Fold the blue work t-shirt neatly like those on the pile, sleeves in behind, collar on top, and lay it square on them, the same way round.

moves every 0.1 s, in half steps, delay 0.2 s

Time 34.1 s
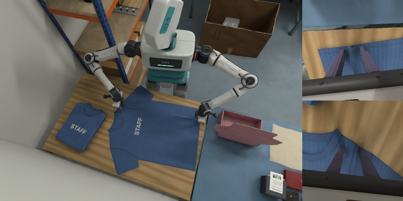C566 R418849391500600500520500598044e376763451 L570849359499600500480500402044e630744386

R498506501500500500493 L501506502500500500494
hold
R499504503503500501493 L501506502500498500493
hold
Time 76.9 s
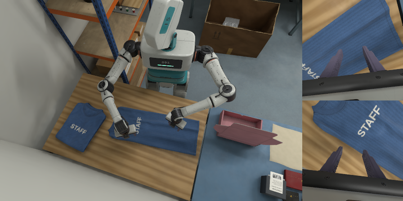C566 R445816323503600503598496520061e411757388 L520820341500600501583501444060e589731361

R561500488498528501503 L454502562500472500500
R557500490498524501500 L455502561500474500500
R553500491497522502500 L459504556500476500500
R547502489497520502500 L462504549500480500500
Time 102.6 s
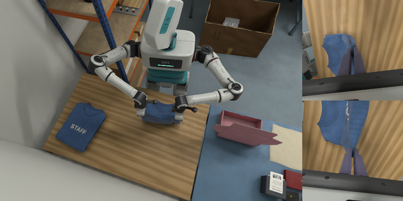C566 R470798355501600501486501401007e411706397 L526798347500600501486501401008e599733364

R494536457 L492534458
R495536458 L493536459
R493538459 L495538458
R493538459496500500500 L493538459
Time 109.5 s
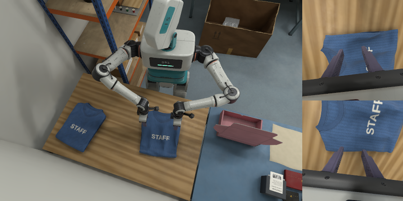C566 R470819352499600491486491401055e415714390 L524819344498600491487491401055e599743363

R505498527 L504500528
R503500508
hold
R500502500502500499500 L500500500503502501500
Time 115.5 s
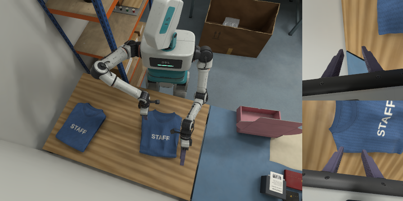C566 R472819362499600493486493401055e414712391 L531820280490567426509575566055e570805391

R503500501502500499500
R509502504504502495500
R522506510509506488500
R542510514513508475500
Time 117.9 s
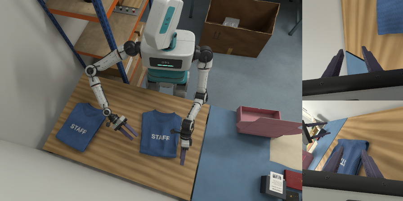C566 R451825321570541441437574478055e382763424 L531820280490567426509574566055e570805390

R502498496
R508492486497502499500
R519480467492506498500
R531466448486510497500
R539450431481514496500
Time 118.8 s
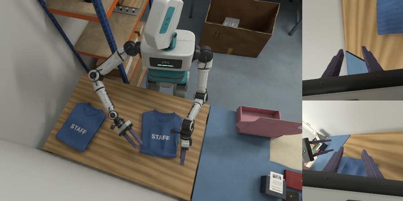C566 R461811303562528427437573474055e387768417 L531820280490567426509574566055e570805390

R515406415485542479500
R496416425491548475500e567562472
R475436438501552471500e576570478
R455466455511552469500e582568484
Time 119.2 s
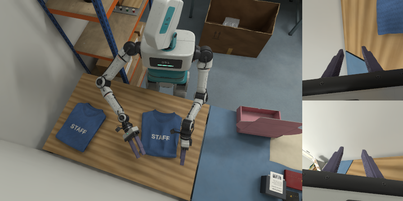C566 R466793285545511411440578480055e397778409 L531820280490567426509574566055e570805390

R443496472519552467500e584562490
R438526491528550466500e585558496
R441556508534544467500e585554501
R451578523539538468500e581546506
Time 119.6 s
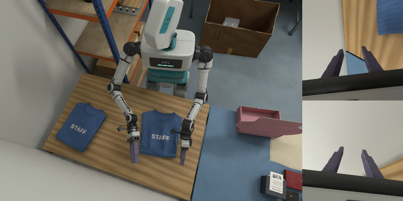C566 R458785275511512401457590507055e414791405 L531820280490567426509574566055e570805390

R462592538542532469500e576538509
R476594548540526470500e568532512
R487588551538520474500e559524511
R496576547533514477500e550518509
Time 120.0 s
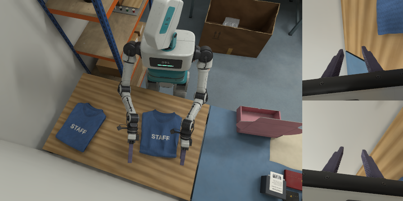C566 R447803281489545411489588546055e431801406 L531820280490567426509574566055e570805390

R501560539525510484500e538512507
R504542528517506489500e525506506
R502520515508504495500e513502501
R500506504503502498500
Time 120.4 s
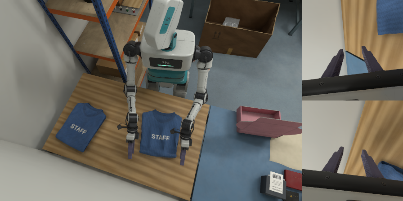C566 R446818290490565424507576564055e442805409 L531820280490567426509574566055e570805390

hold
hold
hold
B497500497
B486500487
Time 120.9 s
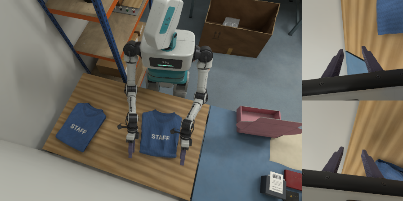C566 R447820291490567426509574566055e443806409 L531820280490567426509574566055e570805390

B471501472
R497496507 L498494504 B458501460
B453502456
B457502460
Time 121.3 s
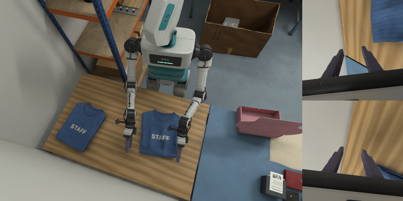C566 R439820303486567427513574566055e442805418 L522821287486567427513574566055e569805394

B469501470
B485500485
R501504494 L501504497 B493500497
R501504494 B487500501
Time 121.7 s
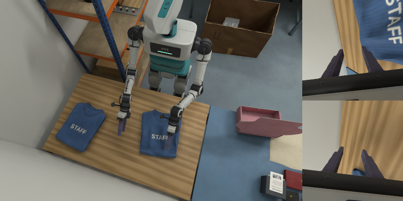C566 R426819330478566429520575563055e441806445 L507820304478567429520575564055e564805406

B472500501
B458500500
B449500500
B443500500
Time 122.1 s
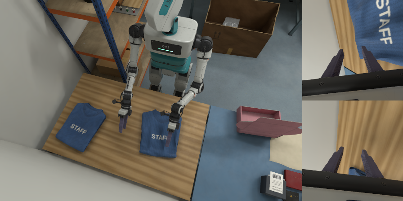C566 R428820337478567429520574564055e444806452 L509820312478567429520574564055e566805412

B439500500
B438500499
B441500499
B447500500
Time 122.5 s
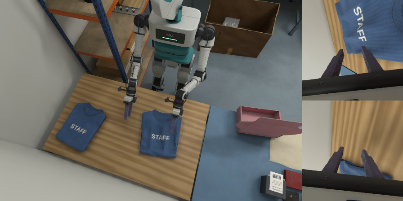C566 R436820362478567429520574564055e451806475 L517820336478567429520574564055e573805435

B455500500
B465500500
B478500500
B491500500
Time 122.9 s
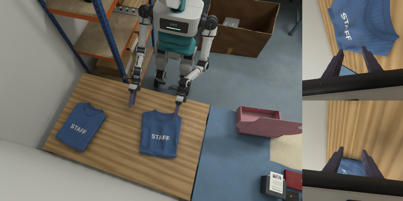C566 R443820383478567429520575563055e458806498 L524820358478567429520575564055e581805458

hold
hold
hold
hold
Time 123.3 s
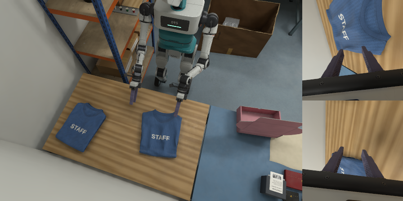C566 R444820387478567429520574564055e460806504 L525820361478567429520574564055e582805464

L500500500
hold
hold
L518498503502494503500
L538496507504488510500
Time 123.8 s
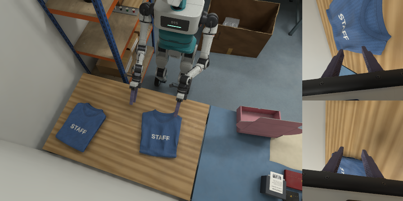C566 R444820387478567429520574564055e460806503 L525820361478567429520574564055e582805464

L549496510505484511500
L553496509506482513500
L557494509507482515500
L563496510507480515500
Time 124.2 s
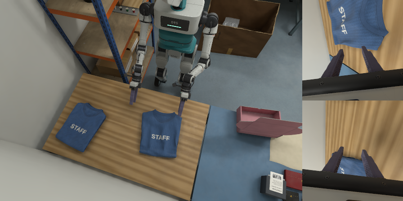C566 R444820387478567429520574564055e460806504 L533819363480567429508574567055e585807466

L569496509507478515500
L572494509508476516500
L575494510509476518500
L579496510507474519500e512510519
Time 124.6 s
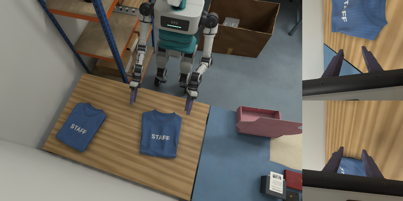C566 R444820387478567429520574564055e460806504 L546818365482568429492571570055e590809470

L584498509507472519500e509510518
L585496511510472520500e512506511
L586496510510472520500e514502508
L588498509510472520500e513502506
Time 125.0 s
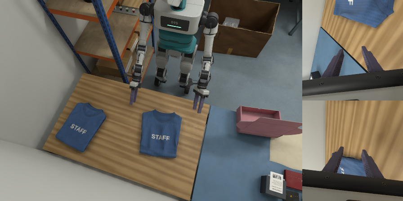C566 R444820387478567429520574564055e460806504 L565817368486570430464562570055e593811474

L588500509510472520500e512500504
L587500507508472521500e512498500
L589500506508472521500
L589500506510472520500
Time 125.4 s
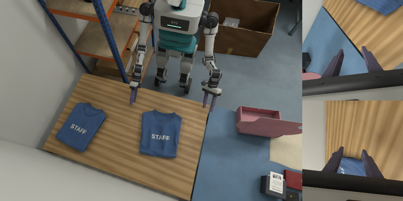C566 R444820387478567429520575564055e460806504 L585816370489573433441549564055e596812475

L588500504510472520500
L585502504510472520500
L583504505509472518500
L582502503509474518500
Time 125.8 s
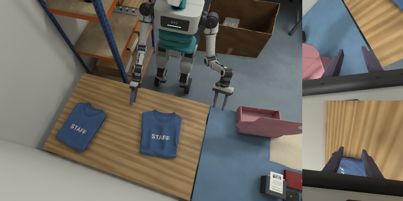C566 R444820387478567429520574564055e460806504 L604817371491576436422534552055e600811474

L578502503507474519500e513486480
L575502503506476517500e512486481
L569506502507478515500
L567504501508478514500
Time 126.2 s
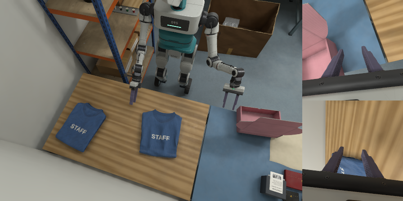C566 R444820387478567429520574564055e460806504 L622817372491579439409518536055e604808470

L562504501508480514500
L557504500506482513500
L549504500505484511500
L542502500503486508500
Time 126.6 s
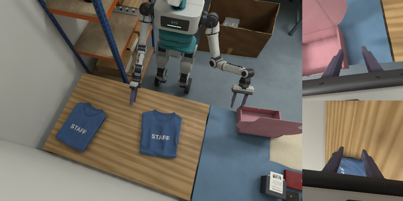C566 R444820387478567429520574564055e460806504 L635818372491581442403507524055e608804466

L524500501502492503500
L507500500
L500500500500498500500
hold
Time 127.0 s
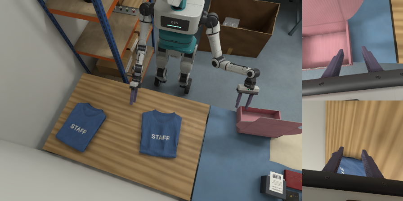C566 R444820387478567429520574564055e460806504 L644819373491582443401500515055e612801464

hold
L502500499
L502504496
L503506493500502500500
L503508493
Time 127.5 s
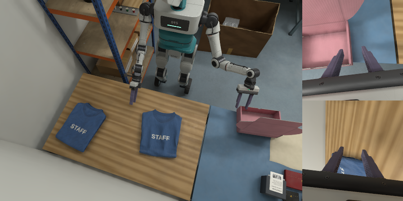C566 R444820387478567429520574564055e460806504 L644819373492582443401500514055e611801464

L503508493
L503508493
L503508493
L500510493
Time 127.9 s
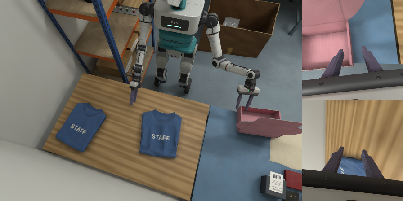C566 R444820387478567429520574564055e460806504 L644820371491582443401500515055e612801463

L500508493
L503508493500502500500
L503510493
L501510494
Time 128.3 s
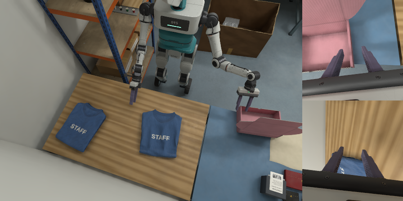C566 R444820387478567429520574564055e460806504 L645822370491582443401500515055e612801463

L501510494
L501510494
L501508494
L501508494
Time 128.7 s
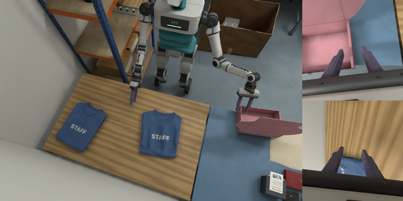C566 R444820387478567429520574564055e460806504 L645825368491582443401500516055e613800463

L501510494
L501510494
L501510494500502500500
L501510494
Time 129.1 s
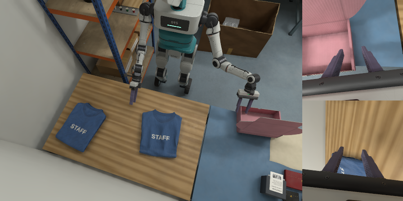C566 R444820387478567429520574564055e460806504 L645826367491582443401500516055e613800463

L501508494
L499510494
L499510494
L500510496
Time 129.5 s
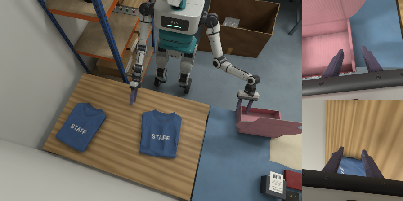C566 R444820387478567429520574564055e460806504 L646829366490582443401500517055e613800462

L501510494
L501510494
L500508496
L500510496500502500500
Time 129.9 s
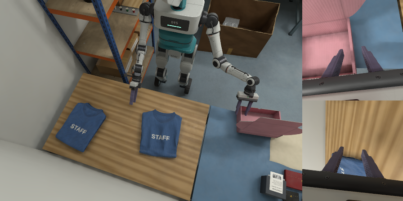C566 R444820387478567429520574564055e460806504 L646831365490582443401500517055e613800462

L500510496
L501510494
L500510496
L500510496
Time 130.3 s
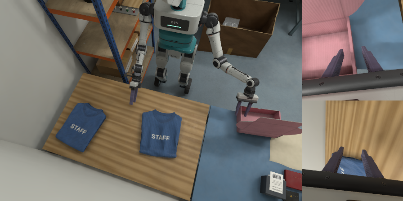C566 R444820387478567429520574564055e460806504 L646833364490582444402500518055e613799462

L500510496
L500510496
L500510496
L500510496
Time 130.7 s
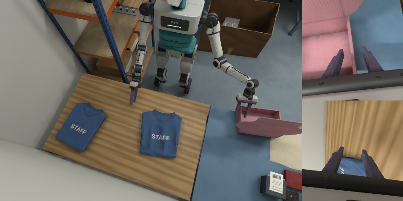C566 R444820387478567429520574564055e460806504 L646835362490582444402500518055e613799462

L500506496
hold
hold
L500500500502500499497
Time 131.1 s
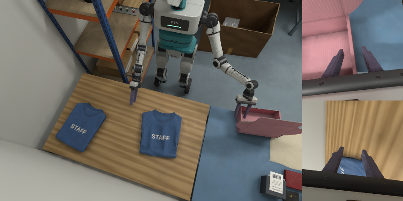C566 R444820387478567429520574564055e460806504 L645837361490582444402500518055e613799461

hold
hold
hold
hold
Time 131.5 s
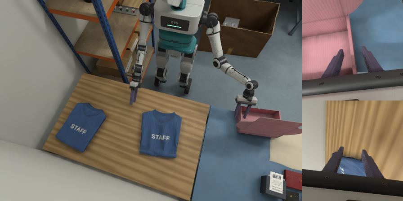C566 R444820387478567429520574564055e460806504 L645837361490582444402500518055e613799461

L500500500500502500497
hold
L500500500498500501497
hold
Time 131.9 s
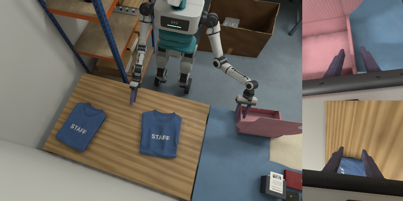C566 R444820387478567429520574564055e460806504 L645837361490582444402500518049e613798461

L501502502500500500497
hold
L500500500500500500497
hold
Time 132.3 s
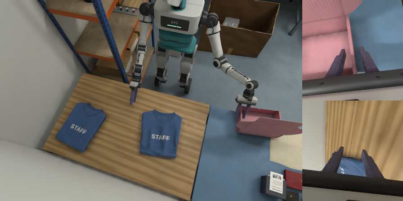C566 R444820387478567429520574564055e460806504 L645837361489582444402500518043e613799461

L500500500500500500497
hold
L500500500500500500497
hold
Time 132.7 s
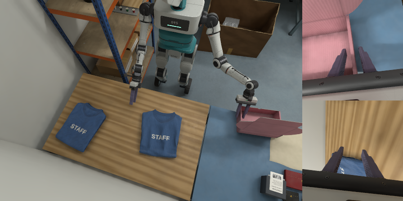C566 R444820387478567429520574564055e460806504 L646837361489582444402500518037e613799461

L500500500500500500497
hold
L500500500500500500497
hold
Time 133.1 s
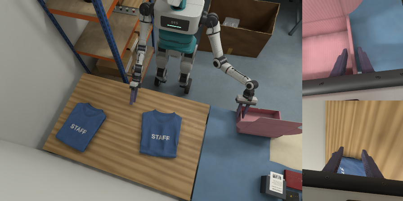C566 R444820387478567429520574564055e460806504 L646838361489582444402500518031e613799461

L500500500500500500497
hold
L500500500500500500497
hold
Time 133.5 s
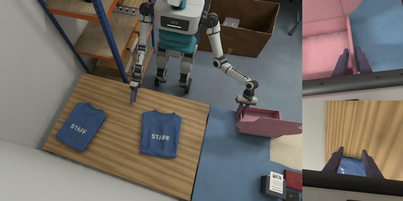C566 R444820387478567429520574564055e460806504 L646838361489582444402500518025e613799461

L500500500500500500497
hold
L500500500500500500497
hold
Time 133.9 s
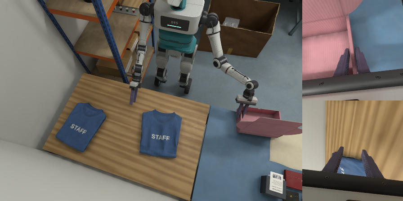C566 R444820387478567429520574564055e460806504 L646838361489582444402500518019e613799461

L500500500500500500497
hold
L500500500500500500497
hold
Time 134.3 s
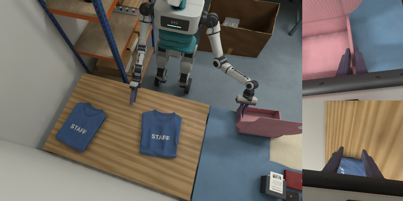C566 R444820387478567429520574564055e460806504 L646838361489582444402500518013e613799461

L500500500500500500497
hold
hold
hold
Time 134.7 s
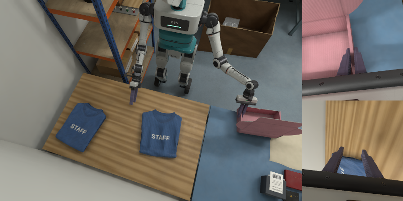C566 R444820387478567429520574564055e460806504 L646838361489582444402500518009e613799461

hold
L492500498
L485500498
L481500496500502500500
L481500496
L478500495500504500500e484502493
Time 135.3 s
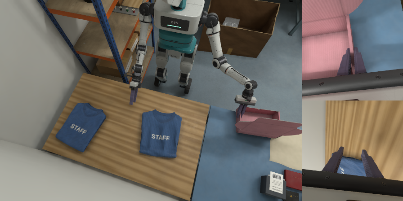C566 R444820387478567429520574564055e460806504 L644838361490582444402500518009e612799461

L475500494
L474500495500502500500
L474500495500502500500
L472498494500504500500
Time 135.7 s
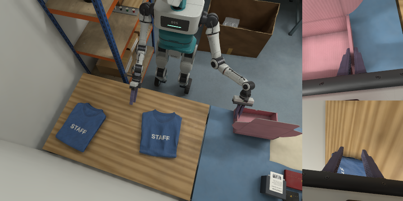C566 R444820387478567429520574564055e460806504 L638838360489582444402500520009e609800461

L470498493500504500500
L470500493500504500500
L470498493500504500500
L470498493
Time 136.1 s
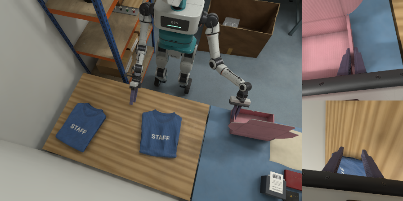C566 R444820387478567429520574564055e460806504 L633837359488582444402500522009e606801460

L470500493500504500500
L470500493
L471498495500504500500
L471498495
